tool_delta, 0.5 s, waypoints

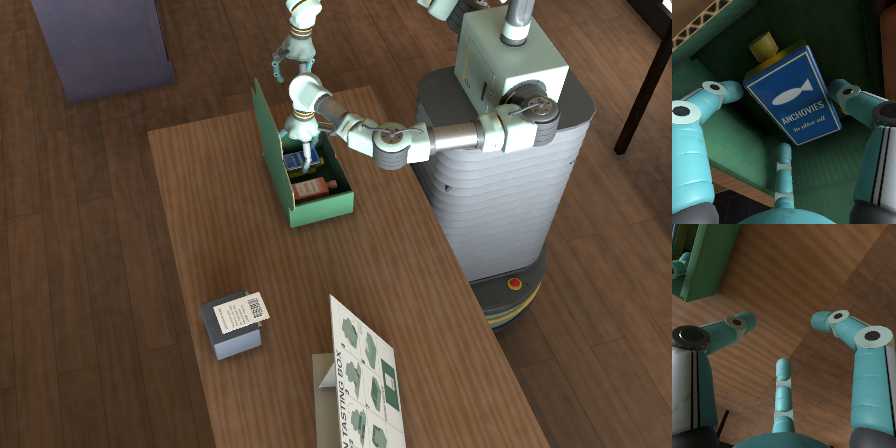R -106 1437 1609, -13 98 -13, -33 8 94, 61, tips 0 -38 147, 33 19 147, -33 19 147. L -90 1537 1416, -10 99 -4, 32 -1 -95, 90, tips 0 55 147, 45 -26 147, -46 -26 147. Base. Camera 1586, 1 80 61, 100 -1 0

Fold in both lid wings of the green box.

R502499499502502497489t500506500i495498500m505497500 L499500469500500500480t500488500i490506500m510506500 B500500500
